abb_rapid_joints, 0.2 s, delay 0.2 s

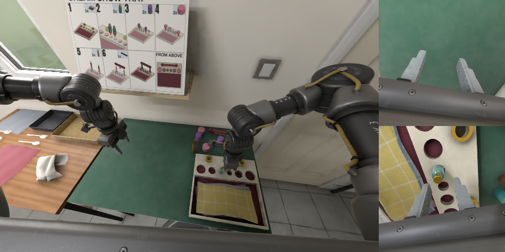R joints 96 19 -116 126 -67 -9 110, 389 -151 880, 0 0 -100, 99 -10 0, 38. L joints 109 48 -118 126 -72 2 69, 425 322 952, 0 0 -100, 99 -10 0, 55. Torso joints 750. Base. Head 3 49. Camera 128 4 1443, 66 3 -75, 5 -100 0
T_ROB_R: MoveAbsJ [95.9,19.4,-116.0,126.2,-67.1,-9.2,109.6], vmax, fine, tool0;
T_ROB_R: g_MoveTo 38.5;
T_ROB_L: MoveAbsJ [108.6,48.4,-117.6,126.0,-72.2,2.3,69.1], vmax, fine, tool0;
T_ROB_L: g_MoveTo 55.2;
Set_torso [749.6];
Set_base [0.0,0.0,0.0];
Set_head [2.9,48.6];

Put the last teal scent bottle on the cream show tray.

T_ROB_R: MoveAbsJ [97.3,29.8,-115.9,127.0,-64.9,-8.5,99.8], vmax, fine, tool0;
T_ROB_L: MoveAbsJ [107.9,48.3,-117.8,125.8,-71.8,1.4,69.0], vmax, fine, tool0;
Set_torso [755.0];
